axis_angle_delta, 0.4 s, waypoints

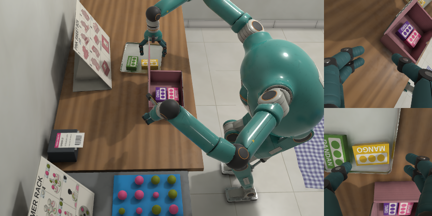R 580 -243 893, 0 -1 -100, -100 1 0, 94, tips 0 -56 146, 12 55 146, -12 55 147. L 587 239 976, 20 -62 -76, -77 -58 27, 48, tips 0 33 145, 12 -32 146, -12 -32 147. Base. Camera 631 1229 2094, -5 -67 -74, -100 4 3

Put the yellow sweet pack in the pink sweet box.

right position: 1.4 0.3 -5.8; rotation: -0.03 0.08 1.00 1.3; gripper: 9.4; thumb: 0.0 0.0 0.0; index: 0.0 0.0 0.0; middle: 0.0 0.1 0.0
left position: 0.1 0.0 -0.1; rotation: 0.02 1.00 0.00 0.1; gripper: 4.8; thumb: 0.0 0.0 0.0; index: 0.0 0.0 0.0; middle: 0.0 0.0 0.0
base: 0.0 0.0 0.0
